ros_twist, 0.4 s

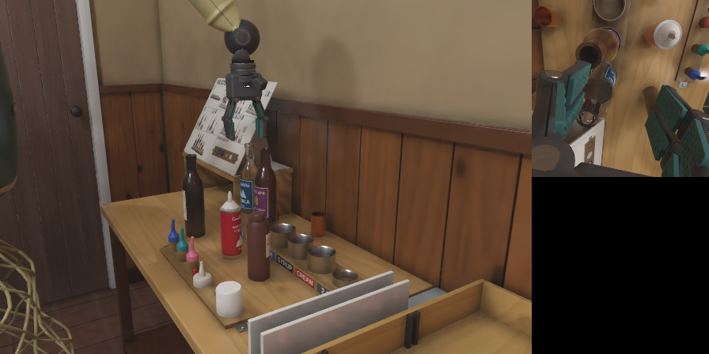R 740 -225 300, 1 0 -100, -100 4 -1, 70. Camera 364 -1266 481, 37 89 -26, 92 -39 -1

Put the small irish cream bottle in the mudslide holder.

twist: {linear: {x: -0.167, y: 0.108, z: -0.020}, angular: {x: -0.02, y: 0.01, z: 1.68}}
gripper: {position: 0.070}
